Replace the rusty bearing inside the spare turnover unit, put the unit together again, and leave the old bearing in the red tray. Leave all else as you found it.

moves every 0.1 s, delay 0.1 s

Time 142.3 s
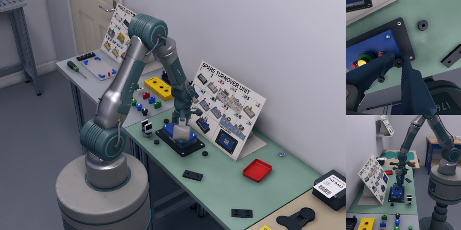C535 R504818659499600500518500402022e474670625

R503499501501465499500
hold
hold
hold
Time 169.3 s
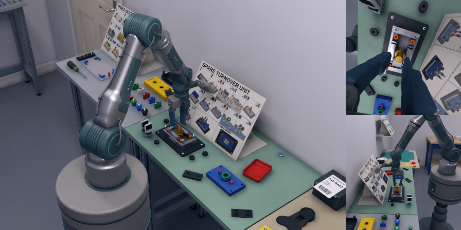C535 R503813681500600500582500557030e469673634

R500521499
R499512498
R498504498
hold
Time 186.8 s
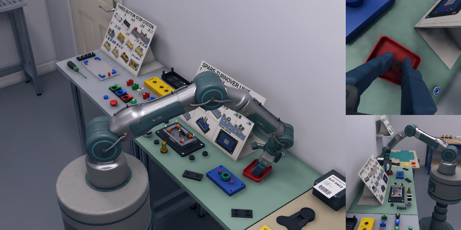C535 R581829626474591533547481586031e524710593

hold
R499491501500501500500
R500474503500504500500
R502466504500516500500
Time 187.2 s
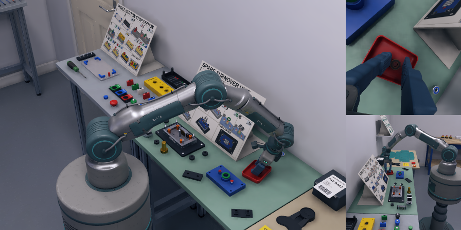C535 R582824626475591534549482585029e523707593

R505472505500536500500
R510482507501551501500
R516490510501556501500
R524495515501555500500
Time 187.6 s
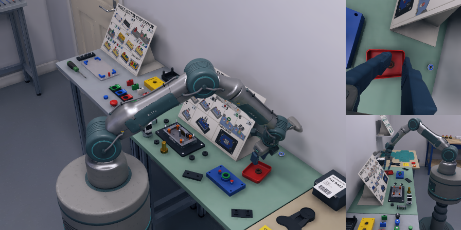C535 R586816629500590543592482536029e516694591

R533498520501555500500
R536499522501549499500
R533500521500538499500
R530501520500531499500
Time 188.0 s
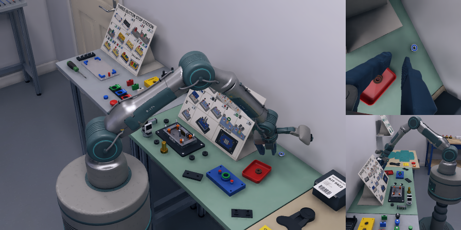C535 R601816637529589534593483467029e514694599

R529502519500528498500
R529505519500526498500
R530507520500525499500
R523506515499519499500
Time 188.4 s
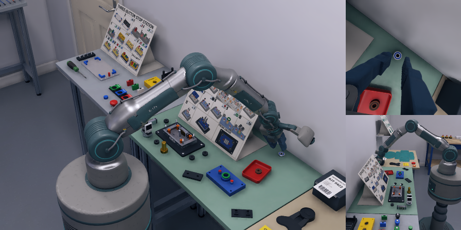C535 R614818646540589521572483433029e516702608

R511502507499509499500
hold
R499498499500500499500
hold
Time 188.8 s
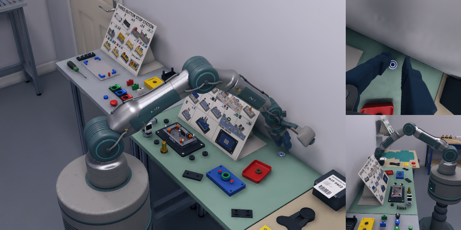C535 R617819647543589517566482427029e517705611

R498499501
R497502500
R496508499
R497514499
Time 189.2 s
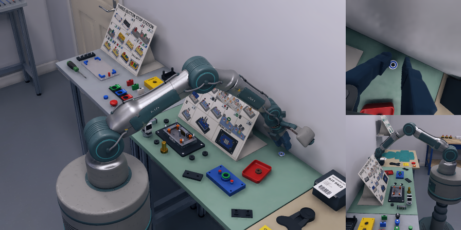C535 R617821647543589517566482427029e517706611

R498517500
R498516500
R498511500
R498507500
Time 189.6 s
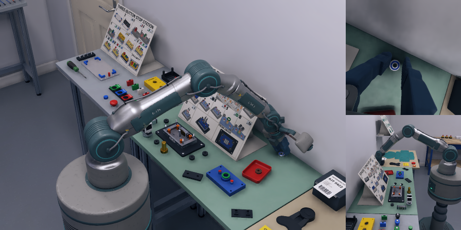C535 R616828647543589517566482427029e519710612

R499504500
R499502500
hold
hold
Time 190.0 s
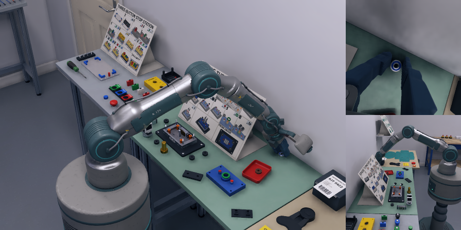C535 R616829647543589517566482427029e520711612

R499501500500500500471
hold
R499501499
hold
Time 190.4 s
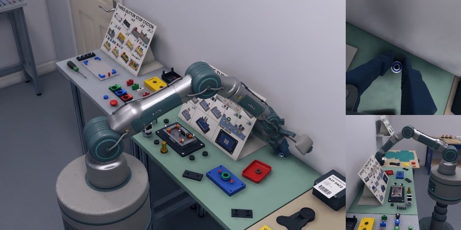C535 R616830647542589517566482427024e520711612

R498501499
R497502500
R494493500500497500500
R490479500500493500500
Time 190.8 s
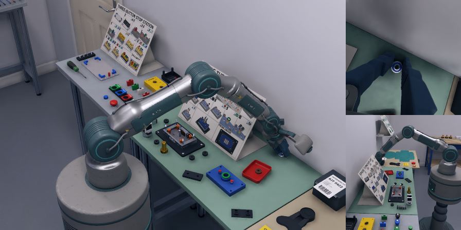C535 R616829647542589518568482428023e519710612

R484462498500486500500
R473455495500479500500
R467452494500474500500
R463451494500472501500
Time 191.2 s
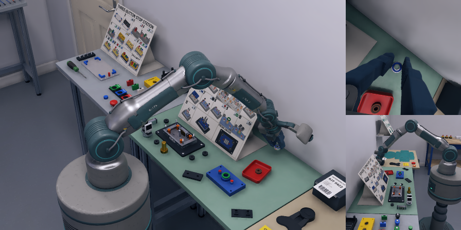C535 R606812646537589528584481450023e512694606

R462450495500471501500
R462450494501470501500
R460456494501471501500
R458472494501473501500
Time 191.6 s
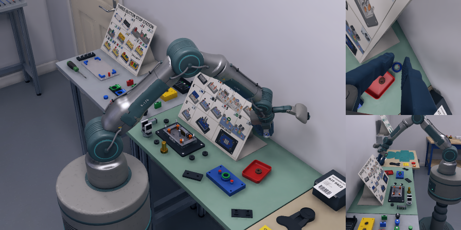C535 R590792643522589541598481490023e501679598

R453489494500474502500
R445502493500473502500
R439508492500471501500
R436511493500470501500
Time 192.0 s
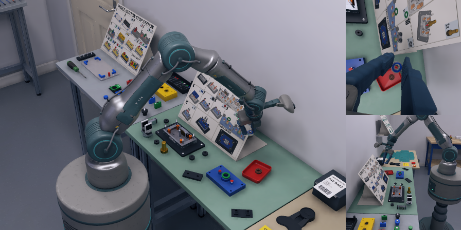C535 R568792641504589546594481528023e495672595

R435511494500470501500
R435511497500470501500
R435511499500470502500
R435512501500470502500
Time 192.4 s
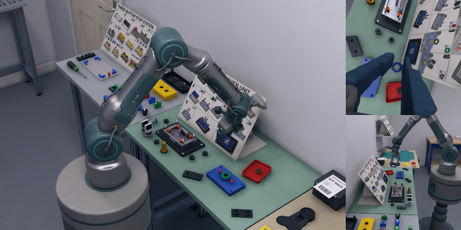C535 R542797639484589543573481566023e490669595

R436512504500470501500
R437511509499470501500
R439511515499470501500
R443512522500470501500
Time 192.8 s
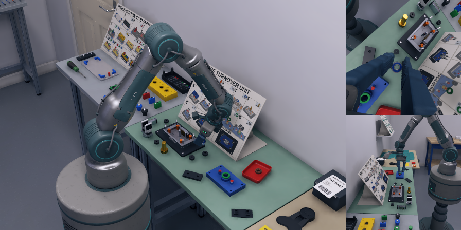C535 R516802644468589531538482591023e486667602

R448512529500470501500
R456511538500471501500
R467511546500471501500
R478511552500471501500
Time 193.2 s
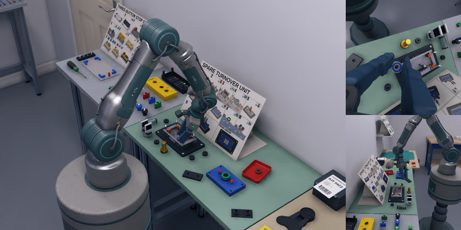C535 R498808659457589514495483598023e483672619

R489512553501472501500
R497511549501474501500
R501509538501480500500
R501504520501490500500
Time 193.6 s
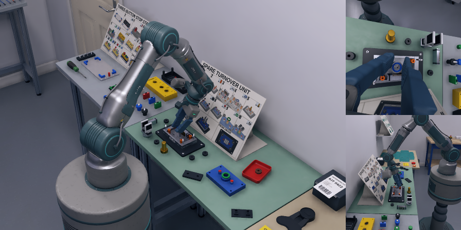C535 R496813680454589496459483590023e483683636

R500500505501497500500
hold
hold
R500503497
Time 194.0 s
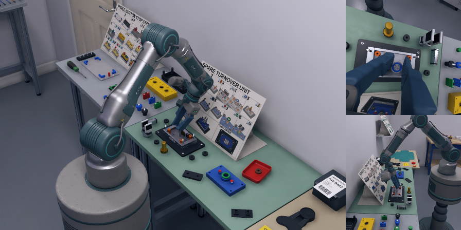C535 R496813681454589496457482588023e483684637

R499506495
R499507496
R499508498
R500513499
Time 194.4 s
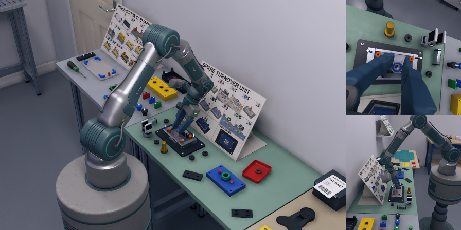C535 R495816680454589496457482588023e484686638

R500518500
R500518499
R500514499
R500507499
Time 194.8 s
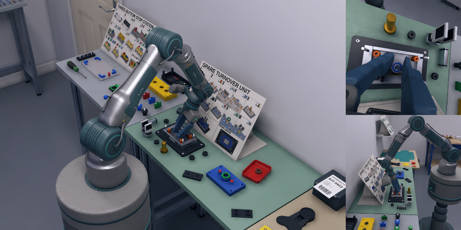C535 R495824680454589496457482589023e487691641

hold
hold
R499498499500500500510
R499498499500500500506
hold
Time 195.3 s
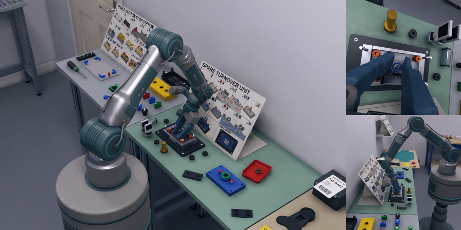C535 R495825680454589496457482589027e487691641

hold
R500497499
R499482501500500499500
R497468504501499497500
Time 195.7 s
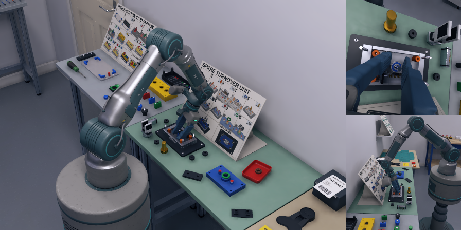C535 R496824680454589496457482589029e486689640

R490467512501498493500
R482477522501497490500
R473490535502496486500
R467500544503495484500
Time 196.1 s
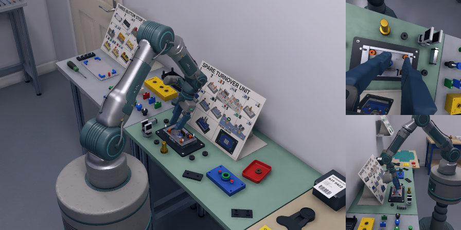C535 R490812688465594496452486587029e473680640

R464507547503495483500
R465512546503496483500
R469515542503497484500
R474515535504498486500
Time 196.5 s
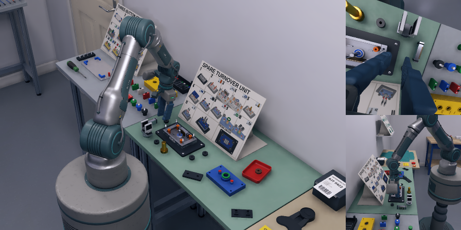C535 R476816708490599497444497583029e457682651

R485509520503499492500
R495502506
hold
R501499498501500500500
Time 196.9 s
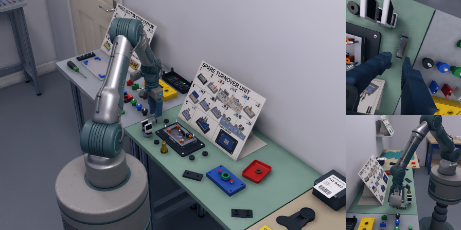C535 R470820716500600500443500582029e452684654

hold
hold
R501507498500500500495
R501515498
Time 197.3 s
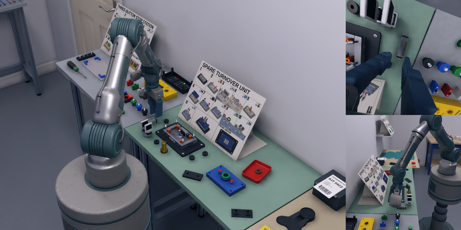C535 R470820716500600500443500582029e453685655

R500520498
R500519499
R500515497
R501508497
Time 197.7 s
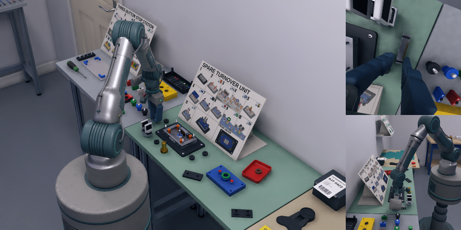C535 R470829715500600500443500582024e454690658

R501503497
hold
hold
hold
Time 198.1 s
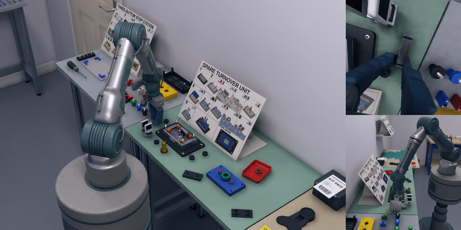C535 R470830715500600500443500582024e454691659

R500498499500500500475
hold
hold
hold
hold
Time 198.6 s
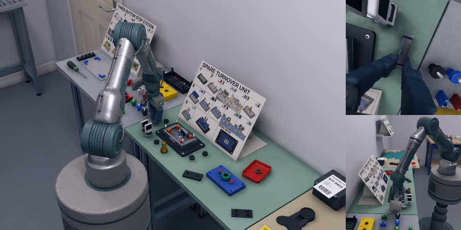C535 R470830715500600500443500582015e454691659

hold
R501490497500504500500
R503475494500510500500
R508459488500520500500
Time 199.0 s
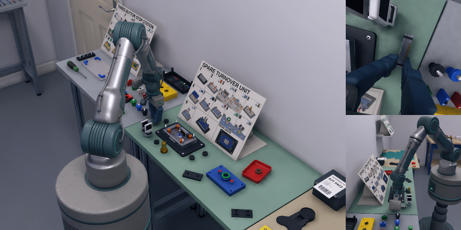C535 R471826714500600500449500586015e454687656

R513451479500532500500
R519456472500538500500
R523471467500537500500
R527487461499537500500
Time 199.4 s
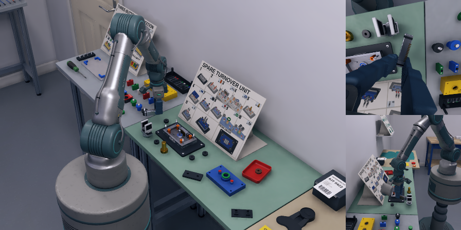C535 R478809703499600501498499600015e456674643

R531497454499539499500
R534502450499540499500
R535505449499541500500
R533509452499539500500
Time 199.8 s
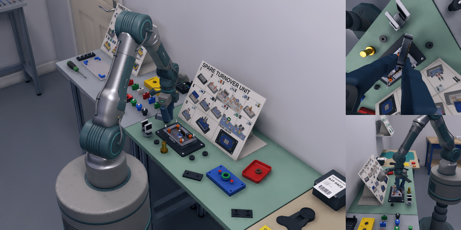C535 R492810683499600501555500584015e463670633

R529512458499536499500
R520511470499526499500
R508506485499512499500
R501501496
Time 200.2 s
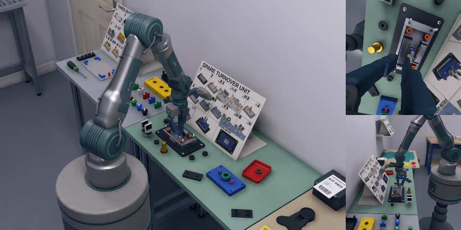C535 R501815671500600500582500557015e470670629

hold
hold
hold
R500507500
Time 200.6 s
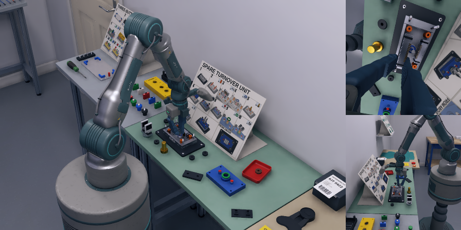C535 R501815671500600500582500557015e469670630

R499516500
R499519500
R499515499
R499509498
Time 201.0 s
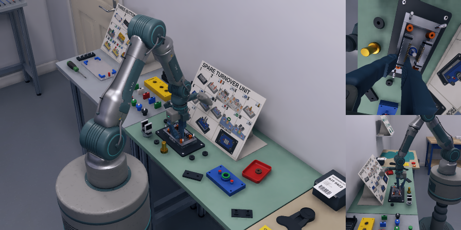C535 R501822671500600500582500557015e472675634

R499504498
R499504499
R499505499
R500503500
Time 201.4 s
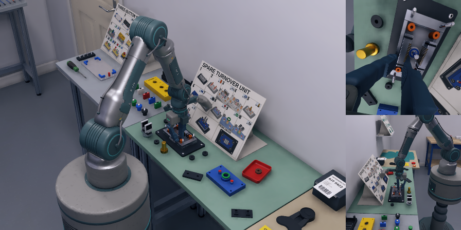C535 R501825671500600500582500557015e474676636

hold
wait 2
R499499499500500500510
hold
hold
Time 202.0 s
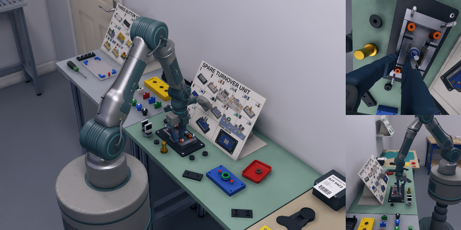C535 R501825671500600500582500557017e474677636

hold
hold
hold
R500491499
R500476499
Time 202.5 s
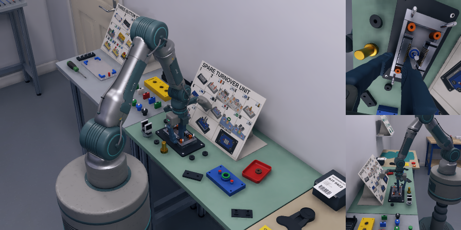C535 R501825671500600500582500557025e473676635

R493469494
R479475485
R468486479
R463494475
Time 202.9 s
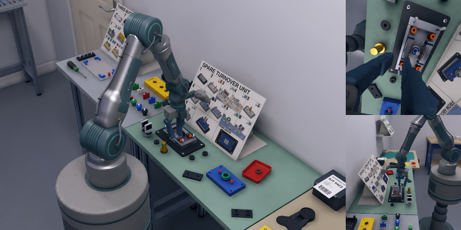C535 R495815667500600500582500557025e466667628

R470498479
R485499489
hold
hold
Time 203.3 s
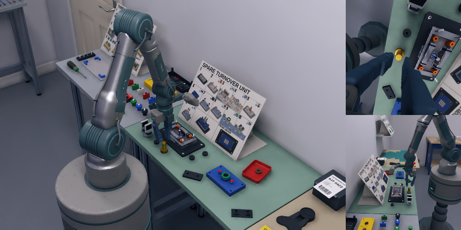C535 R485814661501600500582499557025e462665625

hold
R499505499500500500505
R499513499
R499523499
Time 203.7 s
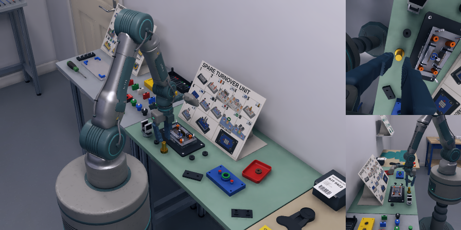C535 R485816661500600500582500557025e463666628

R499527500
R499521499
R498511498
R498504497
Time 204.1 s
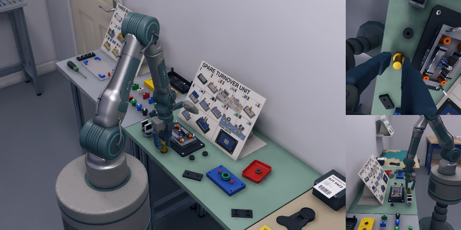C535 R485826661500600500582500557030e467672634

hold
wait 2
R500499499500500500470
hold
hold
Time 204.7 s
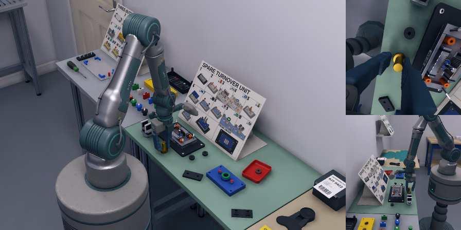C535 R485827660500600500582500557030e467673634

hold
hold
hold
R501493501
